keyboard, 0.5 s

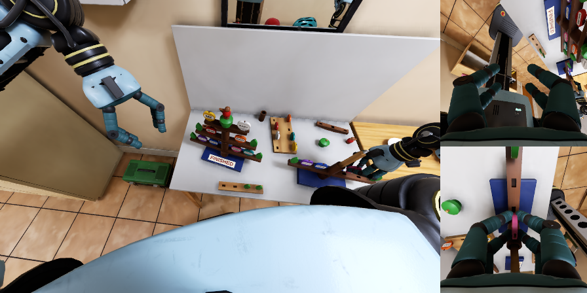R 508 522 203, -17 99 2, -24 -2 -97, 1, tips 19 -7 130, 19 10 130, -19 10 130, -19 -8 130. L -165 270 192, 29 91 -31, 73 0 68, 43, tips 19 29 131, 19 -30 131, -19 -30 131, -19 29 131. Base. Head -14 60. Camera 660, 0 87 50, 100 0 0

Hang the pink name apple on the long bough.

R> d1 f10 s1 x1
